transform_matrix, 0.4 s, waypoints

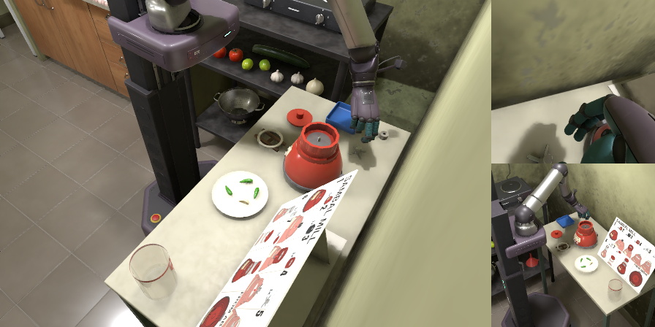R 571 217 92, 5 2 -100, 65 -76 1, 33, tips 15 24 124, 24 71 125, 6 72 125, -10 40 66, -21 39 59. Base. Camera 738 -569 803, -40 51 -77, 79 62 0
matrix: 0.762 0.646 0.052 0.571 0.645 -0.763 0.025 0.217 0.056 0.015 -0.998 0.092; gripper: 0.033; thumb: 0.015 0.024 0.124; index: 0.024 0.071 0.125; middle: 0.006 0.072 0.125; ring: -0.010 0.040 0.066; little: -0.021 0.039 0.059
base: 0.000 0.000 0.000

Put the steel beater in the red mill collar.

matrix: 0.710 0.704 -0.001 0.572 0.704 -0.710 0.005 0.217 0.003 -0.005 -1.000 0.067; gripper: 0.032; thumb: 0.015 0.023 0.125; index: 0.024 0.071 0.126; middle: 0.006 0.071 0.126; ring: -0.010 0.041 0.066; little: -0.021 0.039 0.060
